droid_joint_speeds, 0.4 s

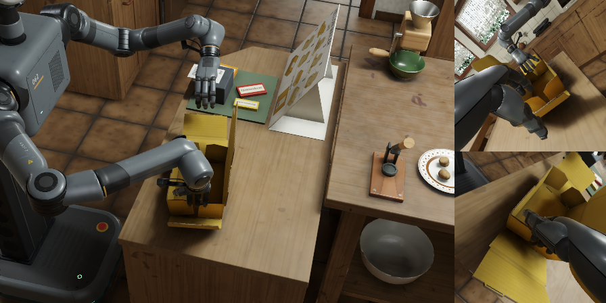R joints 63 56 -58 88 96 -80 -59, 602 -202 875, 9 -32 -94, -17 93 -33, 0, tips 67 95 80, 27 81 105, 6 85 111, -16 79 106. L joints 19 42 2 108 97 -86 -51, 532 202 938, 11 -36 -93, -12 92 -37, 69, tips 17 -3 125, 27 -86 125, 6 -91 124, -17 -91 121. Torso joints 595. Base. Camera 860 -1196 2179, -12 69 -72, 98 21 4

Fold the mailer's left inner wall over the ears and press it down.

[0.00, 0.00, 0.00, 0.00, 0.00, 0.00, 0.00, 1.00, 0.000, 0.000, 0.000, 0.000, 0.000, 0.000, 0.000, 0.000, 0.000, 0.000, 0.000, 0.000, -0.17, -0.09, 0.02, -0.21, 0.02, 0.03, -0.37, 0.44, 0.000, -0.022, -0.002, 0.001, 0.004, -0.001, 0.000, 0.015, 0.000, 0.001, 0.015, 0.000, 0.000, 0.000, 0.000, 0.000]
